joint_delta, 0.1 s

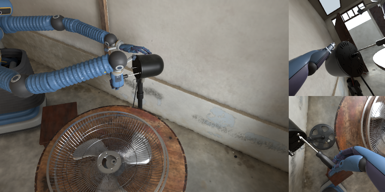R joints 139 52 -92 45 107 -113 82, 886 -621 852, -12 81 -58, 5 -57 -82, 20, tips 14 28 144, 25 63 143, 7 63 144, -10 53 138. L joints 127 -16 -94 36 85 -11 33, 1049 -469 809, 31 -67 -68, -67 36 -65, 18, tips 62 -120 84, 32 -152 120, -15 -155 126, -22 -144 125. Torso joints 12. Camera 766 -1476 1616, 23 65 -73, 96 -29 5

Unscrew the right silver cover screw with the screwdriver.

R502497500494498498497485t503526497i496479492m499487494r500499499 L493491527487560448426485t500499500i499523515m494516509r507514508 T498
